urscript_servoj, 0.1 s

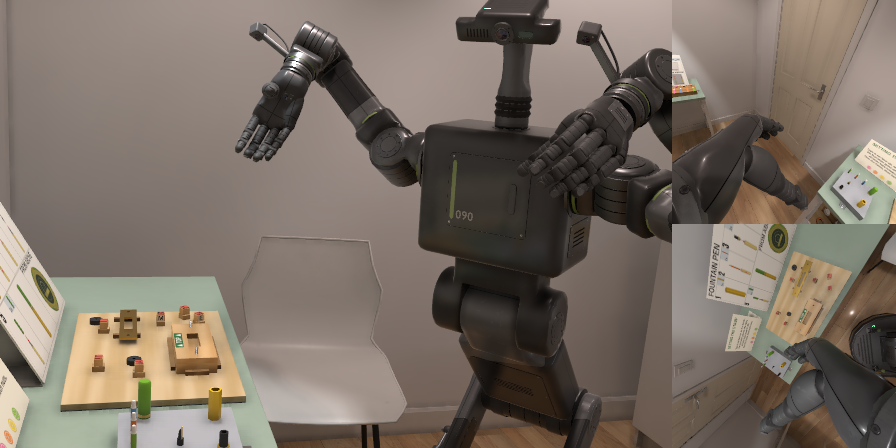R joints 34 127 2 134 -67 54 2, 376 -299 1217, 87 43 -23, 0 -47 -88, 96, tips 15 -12 123, 21 106 124, 4 106 125, -13 107 122, -28 104 102. L joints 76 58 -27 125 64 -91 95, 467 226 1211, 43 -60 -68, -86 -50 -10, 96, tips 15 12 123, 21 -106 124, 4 -106 125, -13 -107 122, -28 -104 102. Torso joints 268. Camera 1345 562 1320, -80 -56 -21, -59 81 7
servoj([0.5907, 2.2139, 0.0424, 2.3347, -1.1694, 0.9471, 0.0290]) # right
rq_move(0) # right
set_thumb([0.015, -0.012, 0.123]) # right
set_index([0.021, 0.106, 0.124]) # right
set_middle([0.004, 0.106, 0.125]) # right
set_ring([-0.013, 0.107, 0.122]) # right
set_little([-0.028, 0.104, 0.102]) # right
servoj([1.3186, 1.0108, -0.4666, 2.1875, 1.1238, -1.5856, 1.6532]) # left
rq_move(0) # left
set_thumb([0.015, 0.012, 0.123]) # left
set_index([0.021, -0.106, 0.124]) # left
set_middle([0.004, -0.106, 0.125]) # left
set_ring([-0.013, -0.107, 0.122]) # left
set_little([-0.028, -0.104, 0.102]) # left
set_torso([0.268])

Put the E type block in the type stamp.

servoj([0.6911, 2.1567, -0.1657, 2.3320, -1.1055, 0.7454, 0.2486]) # right
servoj([1.3195, 1.0101, -0.4671, 2.1874, 1.1234, -1.5865, 1.6535]) # left
